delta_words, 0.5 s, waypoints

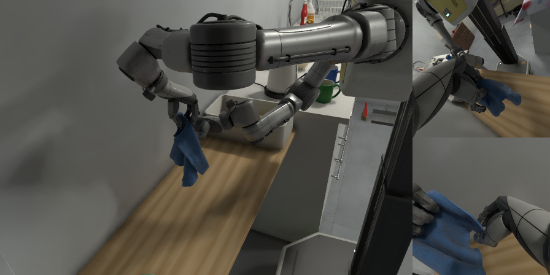R -110 571 858, -61 39 -69, -75 0 67, 26, tips 15 30 134, 25 71 136, 6 73 135, -11 73 131. L -95 465 795, -7 99 8, -92 -4 -39, 0, tips 18 -48 131, 27 -64 135, 6 -64 135, -11 -58 132. Camera 818, -3 54 84, 100 6 0

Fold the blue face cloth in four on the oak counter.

R left 2 down 2 near 3 tipaway 0 close 4t500501500i500498500m500498500r500497500 L right 0 tipaway 0t502477488i496520492m500510496r500500500
